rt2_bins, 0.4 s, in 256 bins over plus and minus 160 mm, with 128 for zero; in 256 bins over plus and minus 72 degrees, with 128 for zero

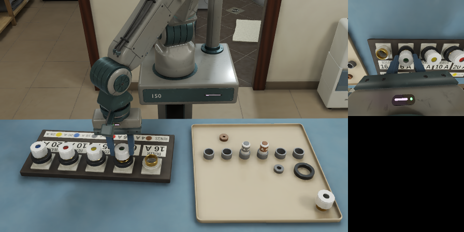R 517 -143 81, 0 0 -100, 1 -100 0, 37. Base. Camera 1145 -11 710, -77 0 -64, 1 100 -1

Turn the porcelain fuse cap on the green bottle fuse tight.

0 128 128 127 128 128 45 254 128 128 128
